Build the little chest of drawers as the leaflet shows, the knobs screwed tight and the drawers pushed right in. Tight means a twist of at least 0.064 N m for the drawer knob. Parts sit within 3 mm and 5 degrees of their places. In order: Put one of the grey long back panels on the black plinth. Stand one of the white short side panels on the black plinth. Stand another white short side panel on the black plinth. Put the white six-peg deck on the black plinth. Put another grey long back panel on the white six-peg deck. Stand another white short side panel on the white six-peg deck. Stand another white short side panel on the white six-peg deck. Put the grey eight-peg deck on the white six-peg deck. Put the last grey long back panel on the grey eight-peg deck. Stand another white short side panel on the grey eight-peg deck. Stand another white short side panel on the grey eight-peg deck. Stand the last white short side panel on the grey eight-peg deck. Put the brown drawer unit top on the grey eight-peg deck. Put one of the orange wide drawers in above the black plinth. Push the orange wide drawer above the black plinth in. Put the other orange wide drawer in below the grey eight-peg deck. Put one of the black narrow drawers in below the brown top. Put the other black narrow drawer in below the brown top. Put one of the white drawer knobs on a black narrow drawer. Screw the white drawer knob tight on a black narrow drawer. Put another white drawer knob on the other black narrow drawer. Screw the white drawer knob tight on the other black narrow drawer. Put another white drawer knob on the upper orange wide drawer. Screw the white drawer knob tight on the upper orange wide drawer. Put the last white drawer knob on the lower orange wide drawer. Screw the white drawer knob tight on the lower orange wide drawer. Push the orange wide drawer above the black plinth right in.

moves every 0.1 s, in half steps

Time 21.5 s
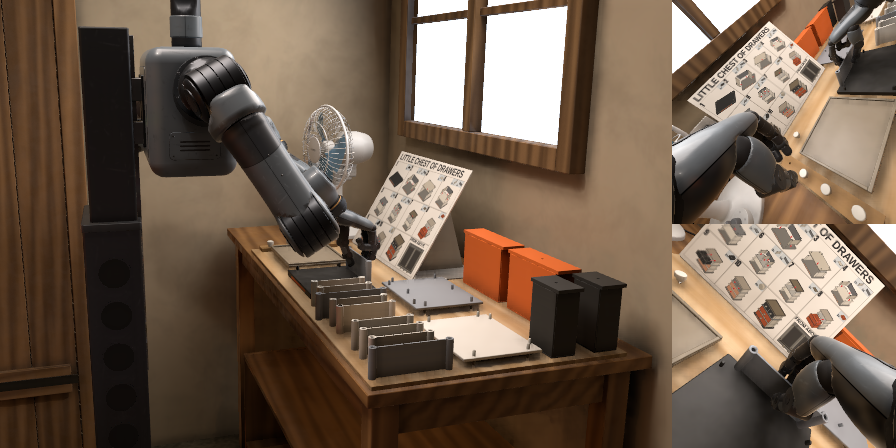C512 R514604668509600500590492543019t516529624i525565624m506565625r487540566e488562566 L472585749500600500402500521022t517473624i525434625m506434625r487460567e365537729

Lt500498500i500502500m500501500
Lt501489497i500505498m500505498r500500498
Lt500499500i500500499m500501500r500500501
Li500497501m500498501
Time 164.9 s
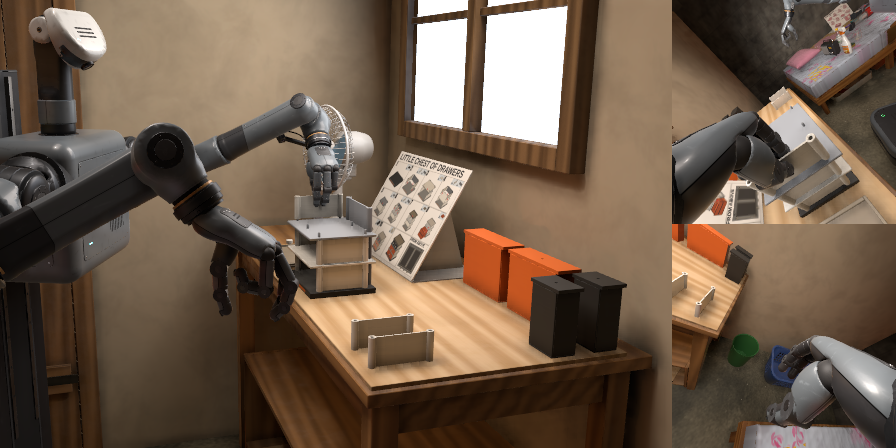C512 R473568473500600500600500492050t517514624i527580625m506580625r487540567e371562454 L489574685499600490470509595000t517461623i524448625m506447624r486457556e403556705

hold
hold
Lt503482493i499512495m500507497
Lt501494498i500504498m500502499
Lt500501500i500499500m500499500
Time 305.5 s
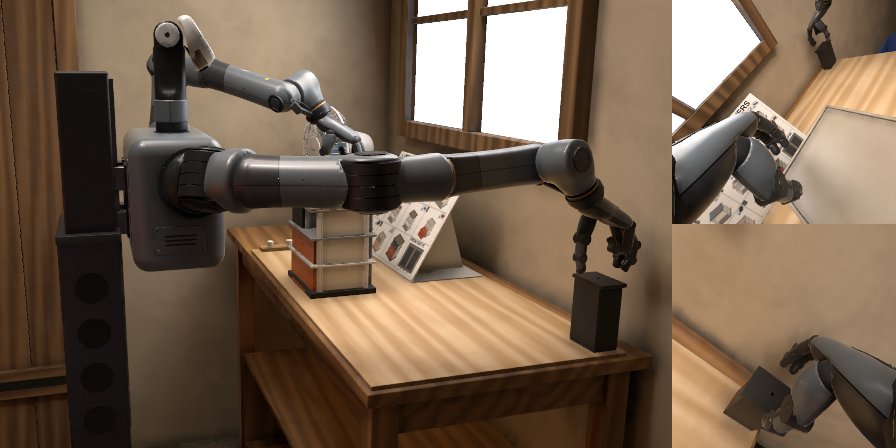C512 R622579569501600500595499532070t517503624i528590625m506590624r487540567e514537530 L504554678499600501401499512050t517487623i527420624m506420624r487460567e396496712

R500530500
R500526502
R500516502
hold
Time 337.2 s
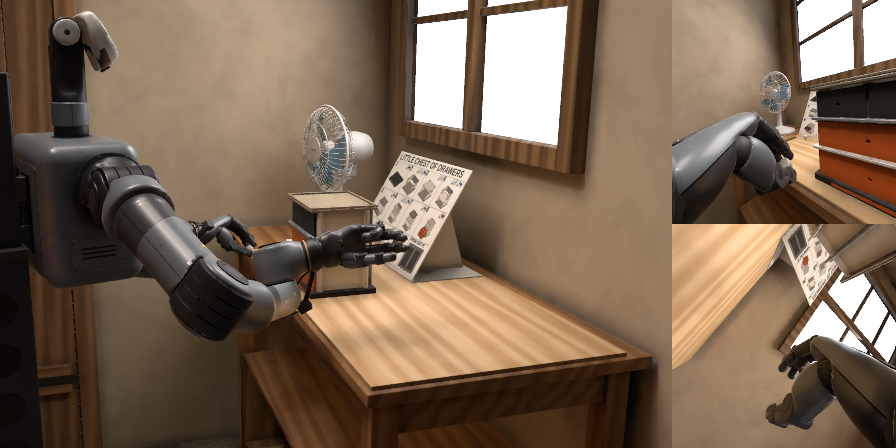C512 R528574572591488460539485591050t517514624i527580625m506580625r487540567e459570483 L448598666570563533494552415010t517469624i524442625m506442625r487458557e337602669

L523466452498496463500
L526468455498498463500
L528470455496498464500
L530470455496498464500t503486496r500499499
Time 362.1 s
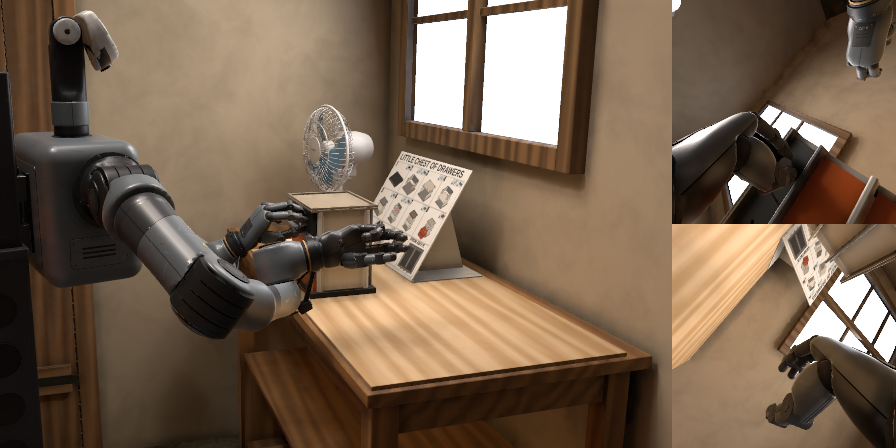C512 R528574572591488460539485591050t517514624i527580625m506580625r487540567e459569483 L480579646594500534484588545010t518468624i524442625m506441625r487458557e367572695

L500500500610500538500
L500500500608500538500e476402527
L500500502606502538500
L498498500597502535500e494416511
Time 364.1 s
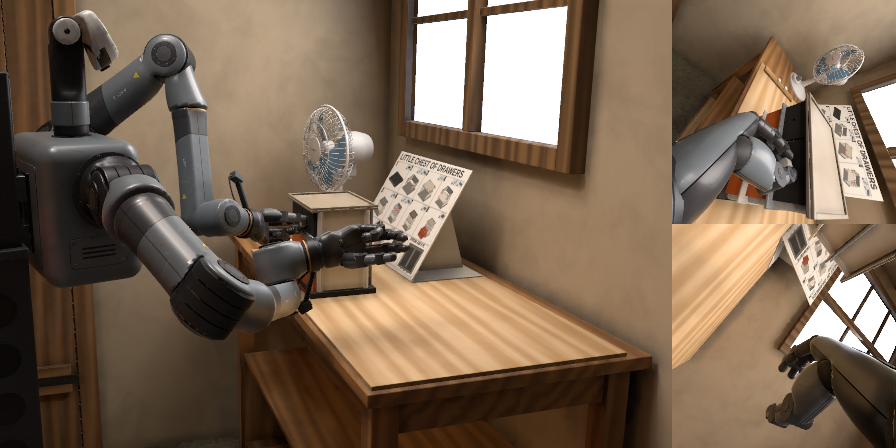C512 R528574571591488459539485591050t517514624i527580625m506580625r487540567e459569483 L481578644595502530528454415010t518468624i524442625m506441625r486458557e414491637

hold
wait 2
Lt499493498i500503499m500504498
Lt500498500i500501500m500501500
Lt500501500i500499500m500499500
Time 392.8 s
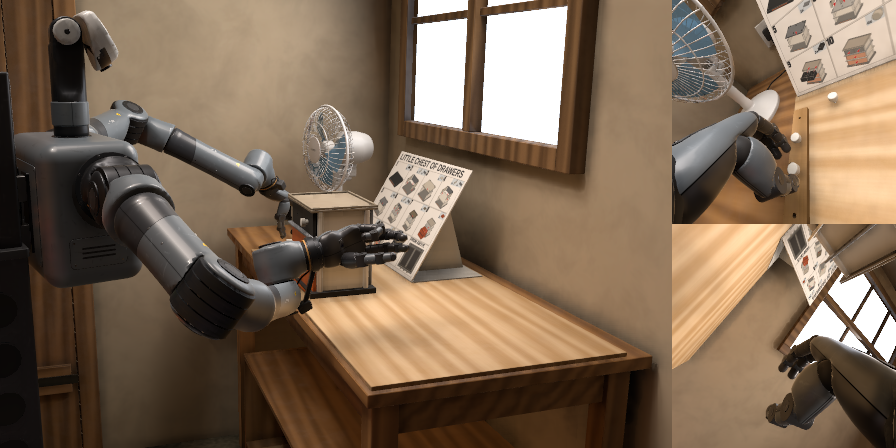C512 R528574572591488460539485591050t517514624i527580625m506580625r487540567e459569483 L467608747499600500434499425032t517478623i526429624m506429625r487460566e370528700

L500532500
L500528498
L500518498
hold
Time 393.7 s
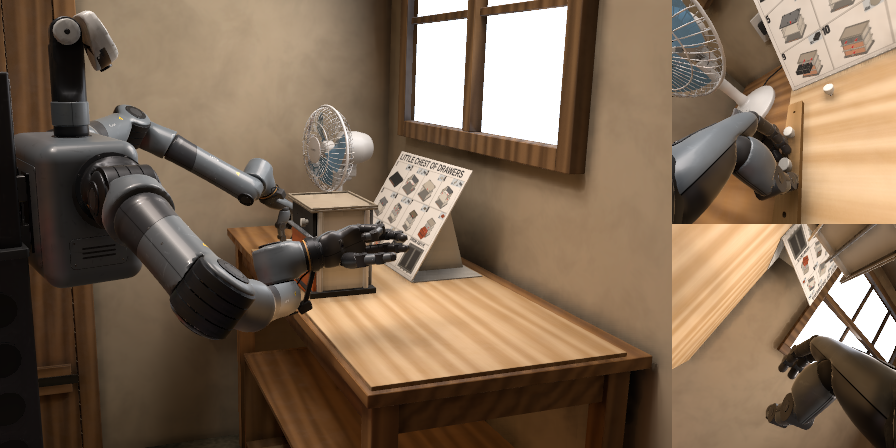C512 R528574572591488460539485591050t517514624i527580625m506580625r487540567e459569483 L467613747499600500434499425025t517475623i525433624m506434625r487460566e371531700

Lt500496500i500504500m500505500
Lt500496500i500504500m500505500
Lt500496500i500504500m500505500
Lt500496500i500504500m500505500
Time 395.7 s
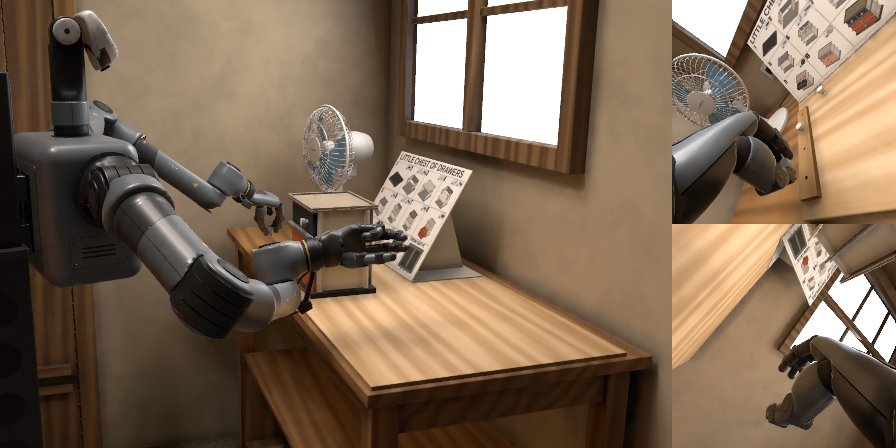C512 R528574572591488460539485591050t517514624i527580625m506580625r487540567e459569483 L454604741505593536421526444010t517468623i524442625m506441625r487459558e351528701

L460500477531518499500r500499499
L460502477531518497500
L460500479531518497500
L460500479531518499500
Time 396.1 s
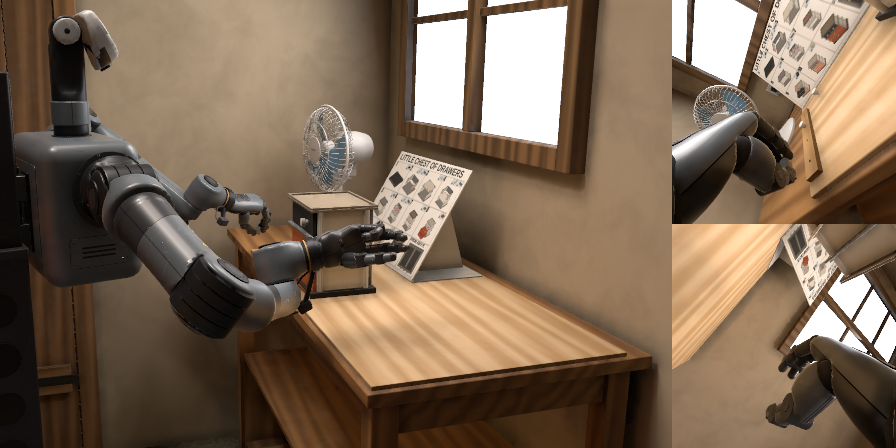C512 R528574572591488460539485591050t517514624i527580625m506580625r487540567e459569483 L445602737514580559415540466010t517468623i524442625m506441625r486458557e340529699

L460500479531516499500
L460500479531516497500
L460500479531518499500
L460502479531518499500
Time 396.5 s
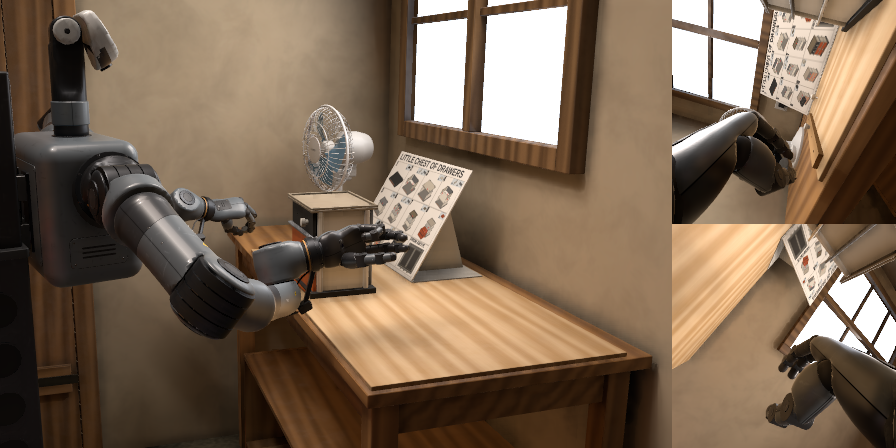C512 R528574572591488460539485591050t517514624i527580625m506580625r487540567e459569483 L436602732523563574412546488010t517468623i524442625m506441625r486458557e332529697

L461500481531518497500
L459500481531518497500
L459500481531518499500
L459500481531516499500
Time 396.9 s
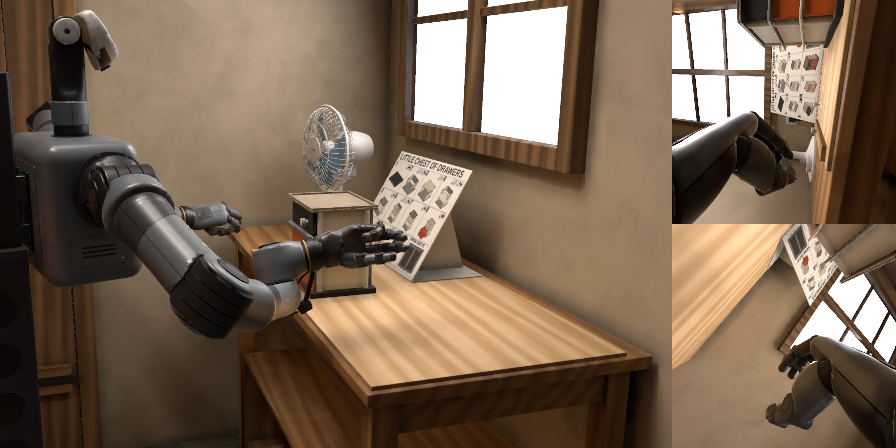C512 R528574572591488460539485591050t517514624i527580625m506580625r487540567e459569483 L428601728535544583413548511010t517468623i524442625m506441625r486458557e326529694

L459502483531516499500
L461502483531518497500
L461500483533518497500
L459500483533516499500
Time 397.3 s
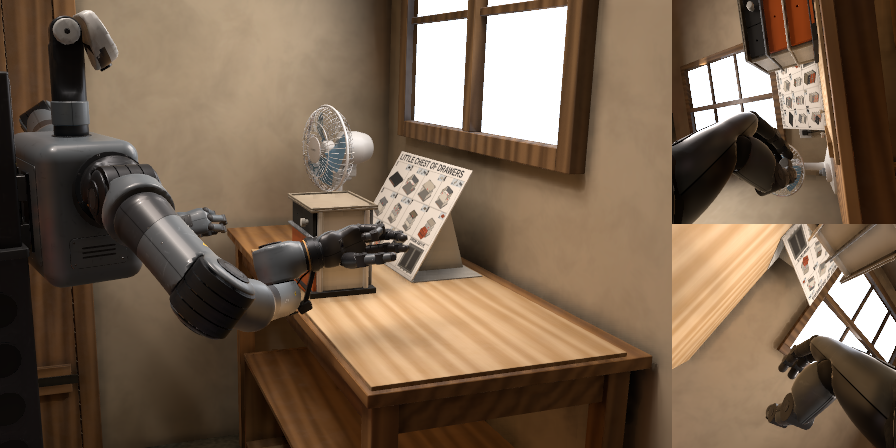C512 R528574572591488460539485591050t517514624i527580625m506580625r487540567e459569483 L420600723547523585417544534010t517468623i524442625m506441625r486458557e323528692

L458500485531516499500
L462500486531518499500
L464500486529516498500
L472500490523512497500t501489497m500508497
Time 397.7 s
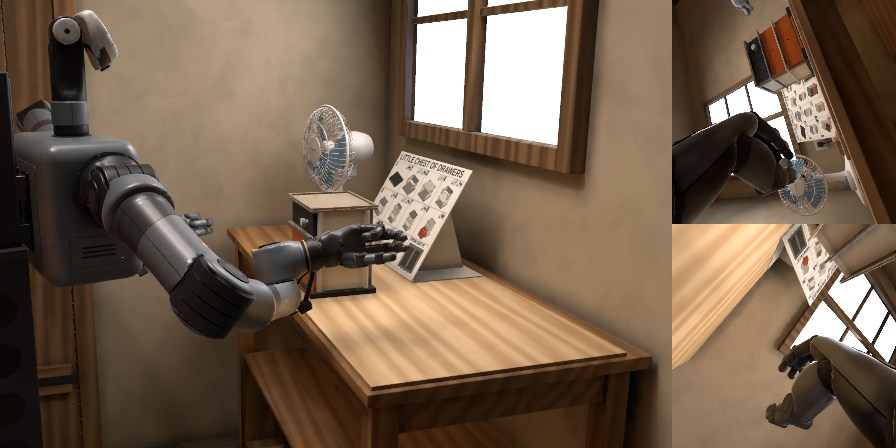C512 R528574572591488460539485591050t517514624i527580625m506580625r487540567e459569483 L413599720557506582422536551010t517468623i524442625m506441625r486458557e321528691

L481500492515508499500
L493500496506504499500
L498500500
hold
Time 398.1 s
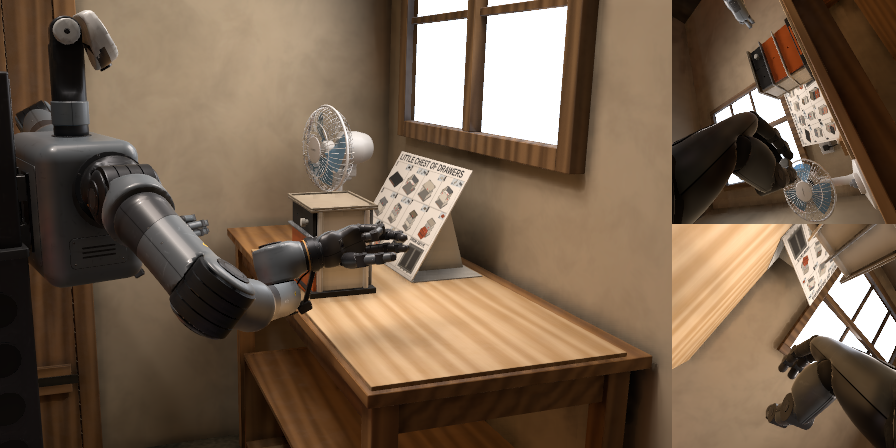C512 R528574572591488460539485591050t517514624i527580625m506580625r487540567e459569483 L410599719560500580425533557010t517469623i524442625m506442625r486458557e321528691

hold
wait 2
R500494500 L500494500e504492501
R500482500e498486500 L500482500e504480501
R500468500e498472500 L502468500e502468500
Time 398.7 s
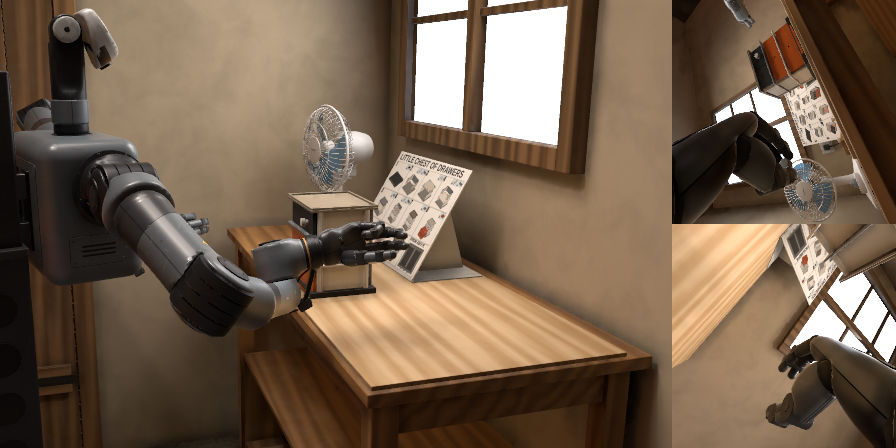C512 R528573572591488460539485591050t517514624i527580625m506580625r487540567e459568483 L410598719560500580425534556010t517469623i524442625m506442625r486458557e321526691

R498460500e500460500 L500460500e498460500
R498450500e500454498 L500450500e495454497
R500448500e500454498 L498448500e493450494
R500456500e500458500 L500454498e498456498
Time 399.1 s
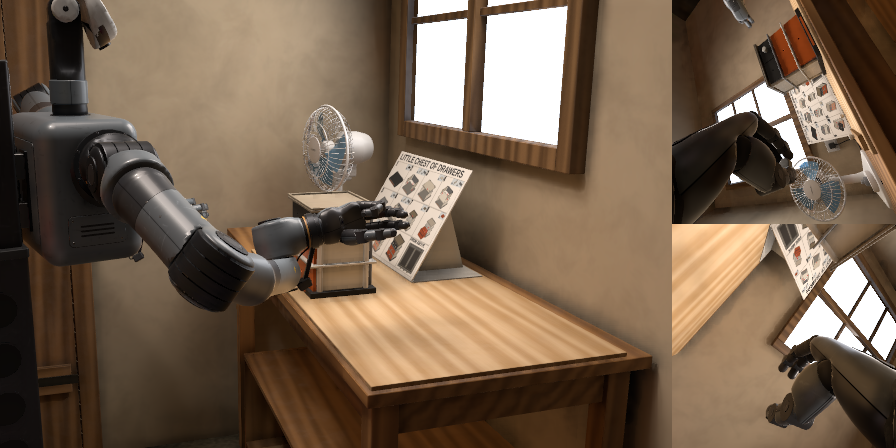C512 R527563572591488460538485591050t517514624i527580625m506580625r487540567e459558482 L410588719560500580424534556010t517469623i524442625m506442625r486458557e320517691

R500460500e500460500 L500460500e500460500
R502460500e500460500 L500460500e500460500
R500458500e500458500 L500458500e500458500
R500458498e500458500 L500458500e502458500
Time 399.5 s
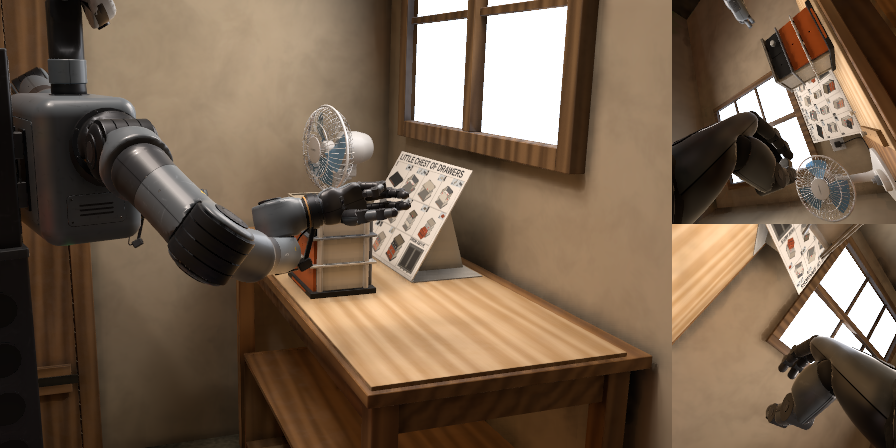C512 R528553572591488460539485591050t517514624i527580625m506580625r487540567e459550483 L410578719560500580424534556010t517469623i524442625m506442625r486458557e320508690

R500460498e500458500 L500458500e500460500
R500460500e500460500 L500458500e500460500
R500462500e500460500 L498462500e502460500
R500460500e500462500 L500462500e502462500
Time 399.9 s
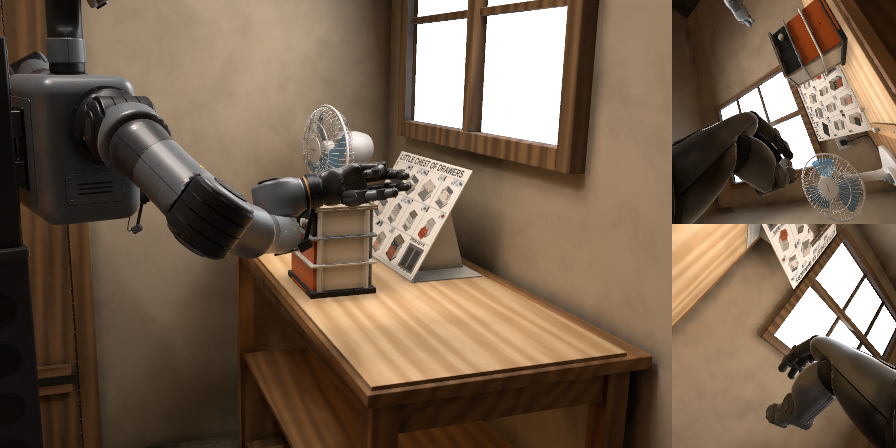C512 R528544572591488460539485591050t517514624i527580625m506580625r487540567e459541482 L410569719560500580424534556010t517469623i524442625m506442625r486458557e320499690

R500460500e500462500 L500462500e500462500
R500464500e500462500 L500462500e500462500
R500466500e500462500 L500464500e502464502
R500470500e498464502 L500470500e507466506
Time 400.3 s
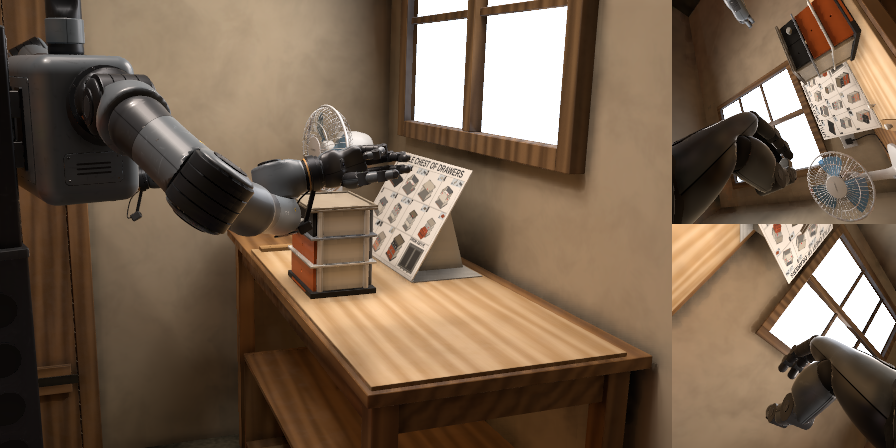C512 R528537572591488460539485591050t517514624i527580625m506580625r487540567e459532483 L410562719560500580424534556010t517469623i524442625m506442625r486458557e320490691

R500480500e498474502 L500482500e509476506
hold
Lt500489497m500508496
hold
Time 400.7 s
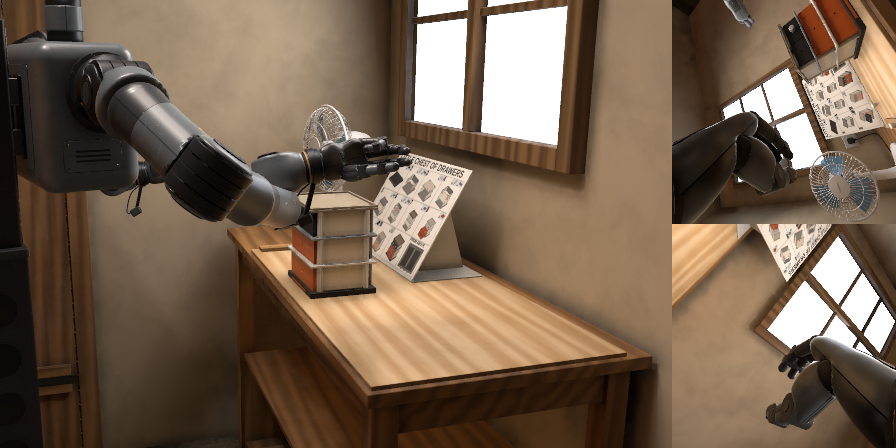C512 R528534572591488460539485591050t517514624i527580625m506580625r487540567e459529483 L410559719560500580424534556010t517469623i524442624m506442625r486458557e322488692

hold
hold
L500498500 B500500498
B498500491
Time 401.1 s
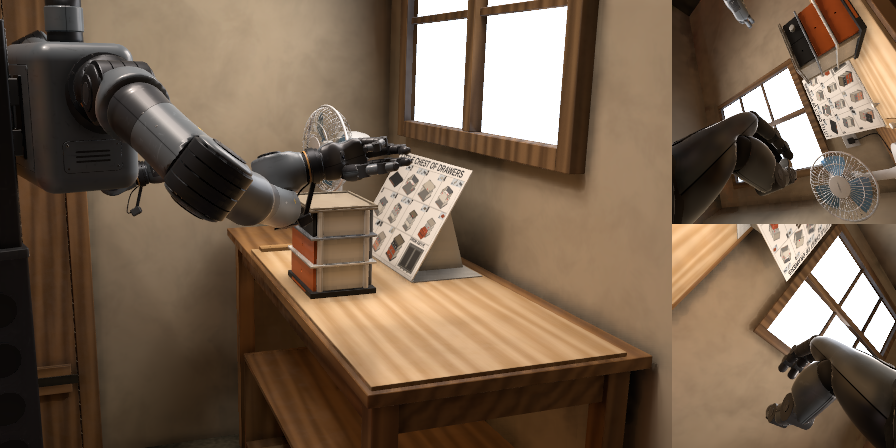C512 R528534571591488459539485591050t517514624i527580625m506580625r487540567e459529483 L411559719560500580425534556010t517469623i524442624m506442624r486458557e321488692

B495500478
L500498498 B492500463
R497498495 B489501451
R499500494 L503498497 B486501441
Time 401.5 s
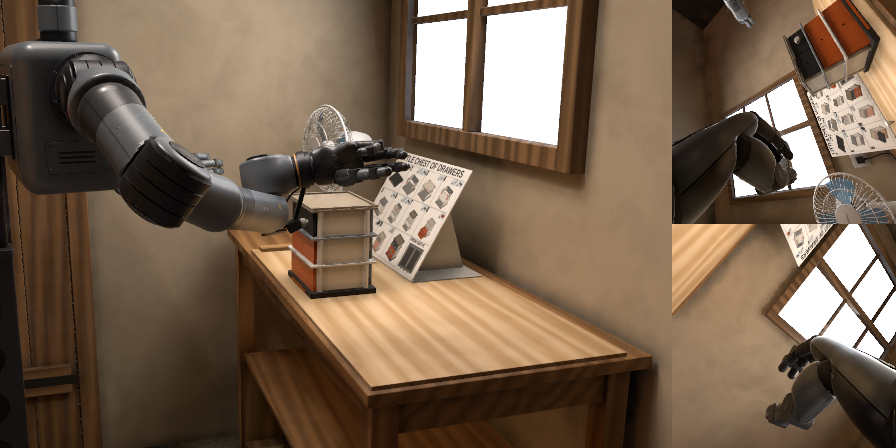C512 R524534554586488451547485587050t517514624i527580625m506580625r487540567e447529473 L422559713567500574430534564010t517469623i524442624m506442624r486458557e331488694

R499500496 B485501434
B484501429
B483501426
B482501427
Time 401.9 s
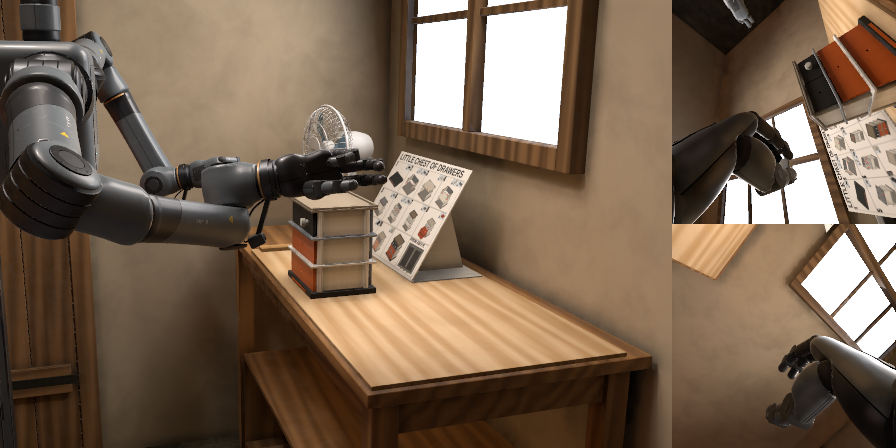C512 R511534518574488434565485575050t517514624i527580625m506580625r487540567e417529455 L445559695581500558445534577010t517469623i524443624m506442624r486458557e352488696

B483501429
B485501434
B487501441
B489501451
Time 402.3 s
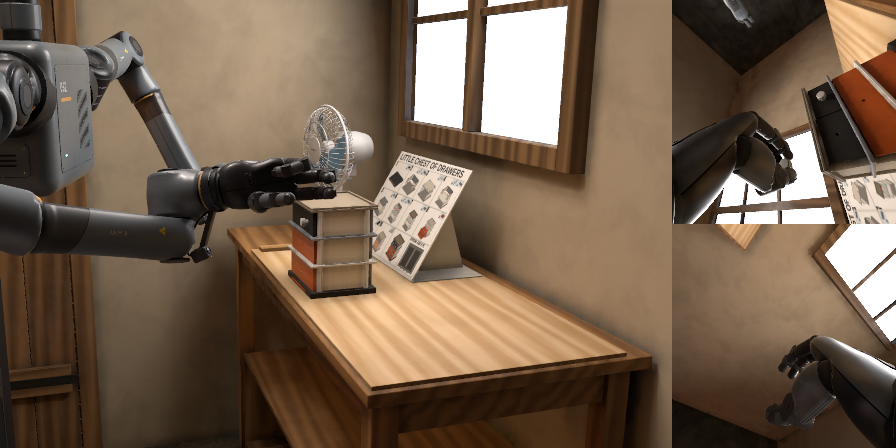C512 R491534488559488420578485560050t517514624i527580625m506580625r487540567e387529444 L462558674591500540462534586010t517469623i524443624m506442624r486458557e371488694

B491501462
L500500502 B494500475
R502500502 L498500502 B497500489
R503500505 L499500504
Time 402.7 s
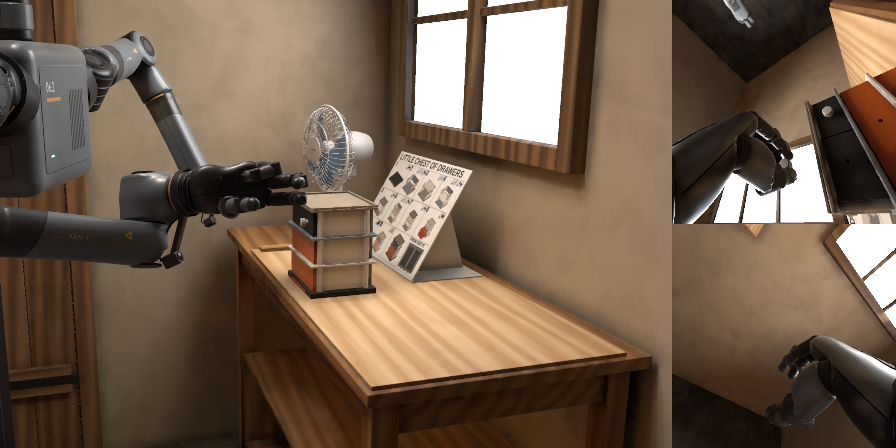C512 R481534477552488416583485554050t517514624i527580625m506580625r487540567e374529442 L467558664595500533469534589010t517469623i524443624m506442624r486458557e379488692

hold
hold
hold
hold
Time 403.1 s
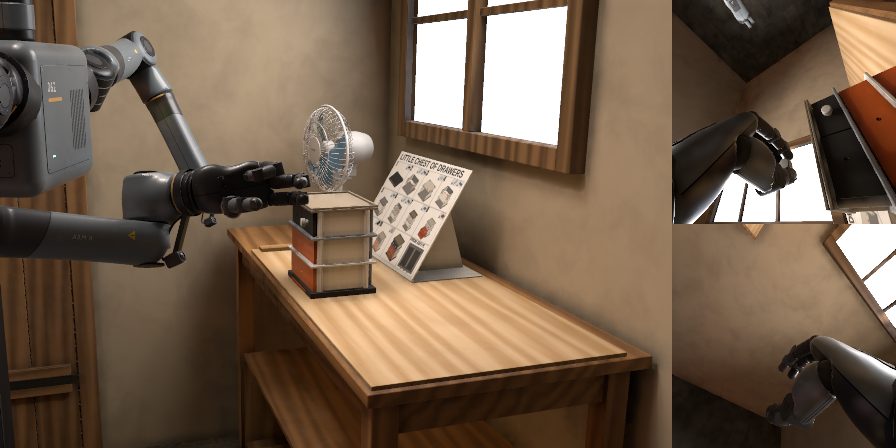C512 R481534477552488416583485554050t517514624i527580625m506580625r487540567e374529442 L467558665594500533469534589010t517469623i524443624m506442624r486458557e378487692

L491524496
L483550492
L475570491
L474578490
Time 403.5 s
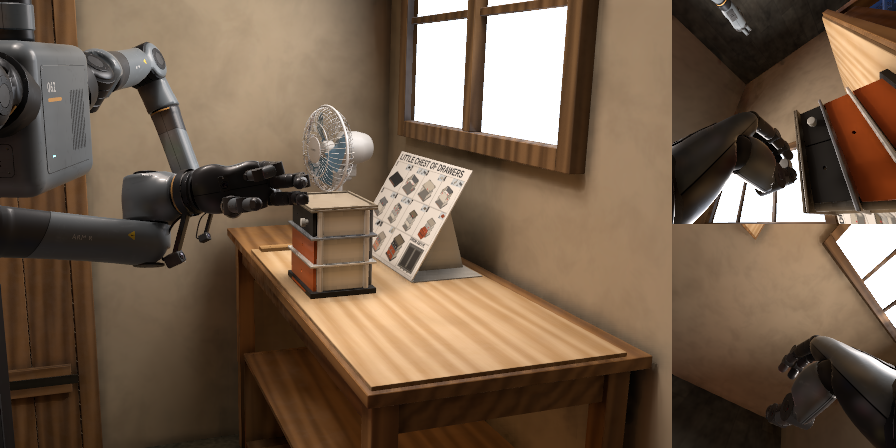C512 R481534477552488416583485554050t517514624i527580625m506580625r487540567e374529442 L463570663595500532470534589010t517469623i524443624m506442624r486458557e384493692

L489564494
L508544500
L523522507
L528508510
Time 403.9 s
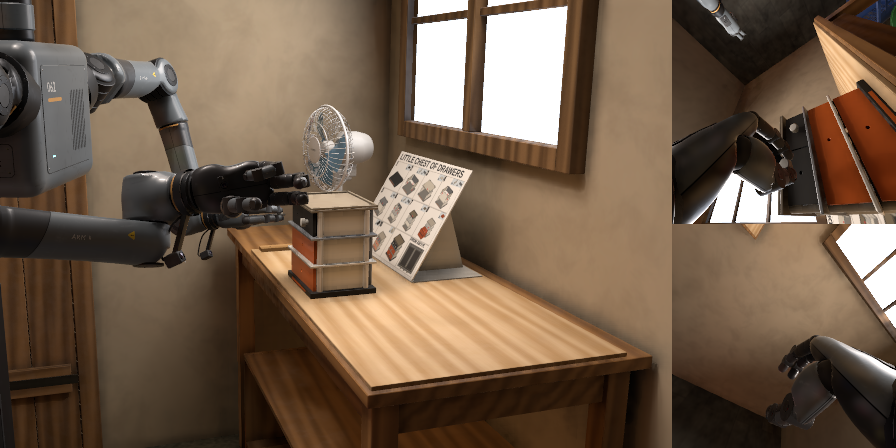C512 R481534477552488416583485554050t517514624i527580625m506580625r487540567e374529442 L465578664595500533469534589010t517469623i524443624m506442624r486458557e391502691

L521500507
hold
hold
hold
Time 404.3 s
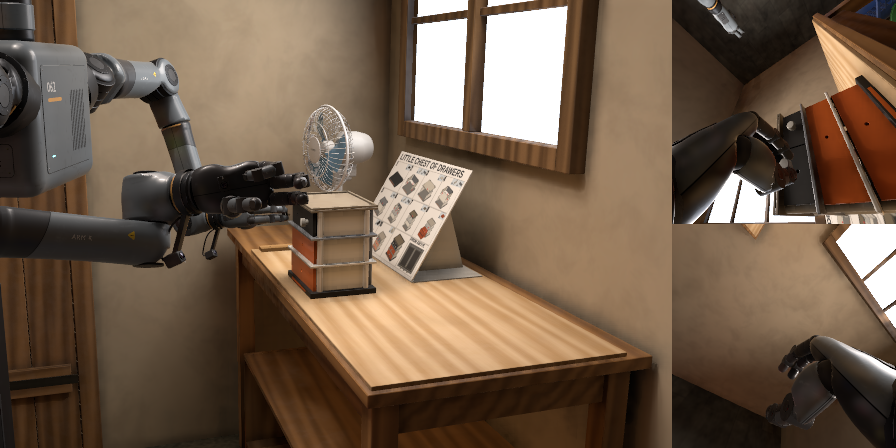C512 R481534477552488416583485554050t517514624i527580625m506580625r487540567e374529442 L467578664595500533469534589010t517469623i524443624m506442624r486458557e392502691

hold
hold
L498500502
hold
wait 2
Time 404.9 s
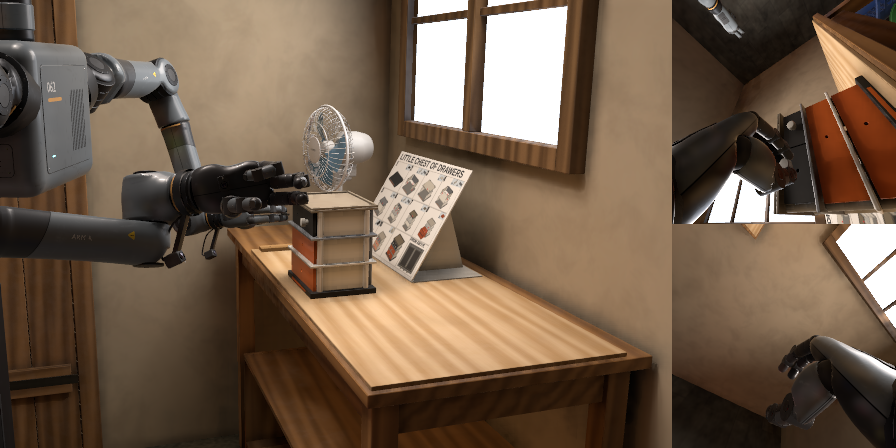C512 R481534477552488416583485554050t517514624i527580625m506580625r487540567e374529442 L467578664595500533469534589010t517469623i524443624m506442624r486458557e392502691

L510500502502500500500
L518502504
L518502504
L513500505
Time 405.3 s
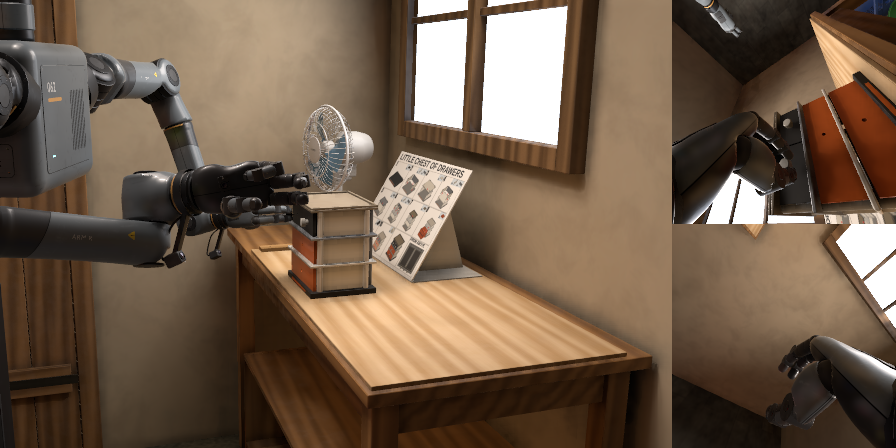C512 R481534477552488416583485554050t517514624i527580625m506580625r487540567e374529442 L470579665595500533469533589010t517469623i524443624m506442624r486458557e393503691

L509500504
L506500501
L504500501
L504498501
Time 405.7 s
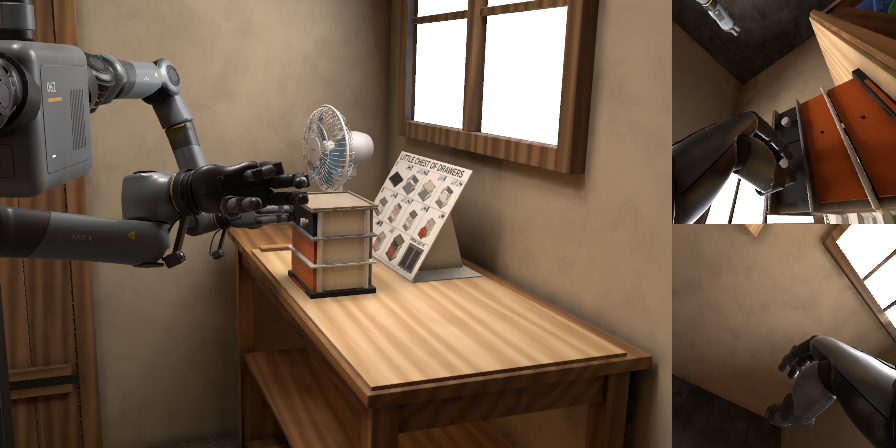C512 R481534477552488416583485554050t517514624i527580625m506580625r487540567e374529442 L471579666595500533469533589010t517469623i524443624m506442624r486458557e393503691

L504500501
L503500503504500501500m500509495
L502500502523500507500e496482499
L500500500548500517500
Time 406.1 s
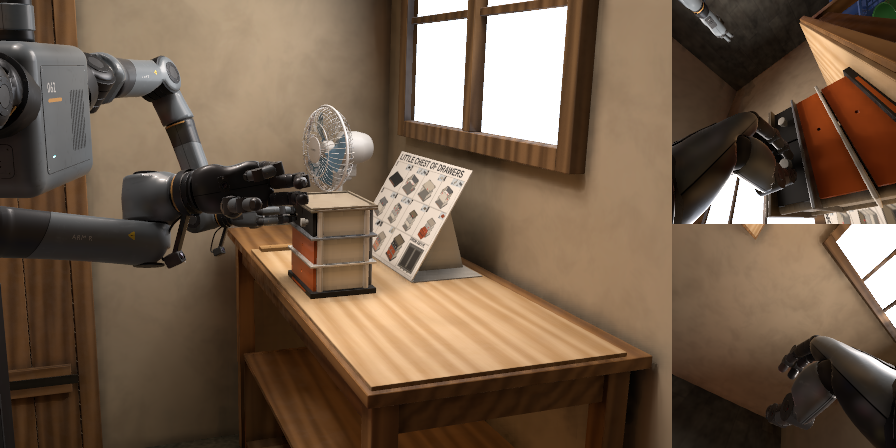C512 R481534477552488416583485554050t517514624i527580625m506580625r487540567e374529442 L472579666594499533468521592010t517469624i524443624m506443624r486458557e393501691

L500500502576500527500
L500500502595500533500
L498498502593502533500
L498498502583502531500
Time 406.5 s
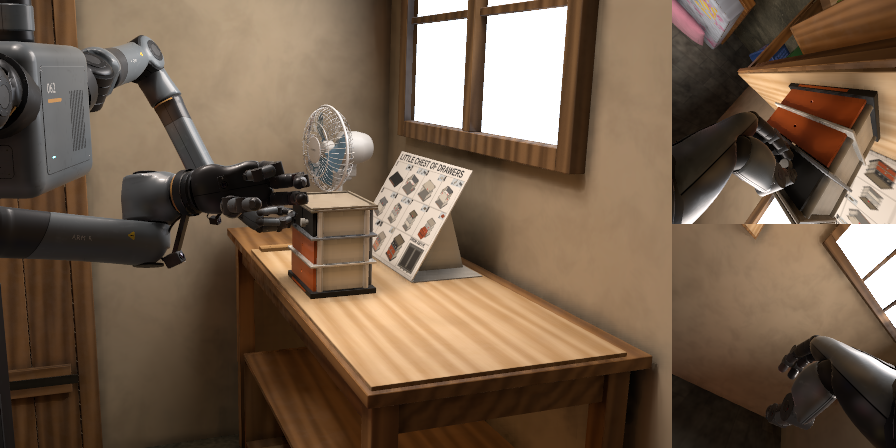C512 R481534477552488416583485554050t517514624i527580625m506580625r487540567e374529442 L472578667594499533471453583010t517469624i524443624m506443624r486458557e383490692

L500498502576500527500
L500498500570502526500
L498498500565502522500
L498498500563500522500
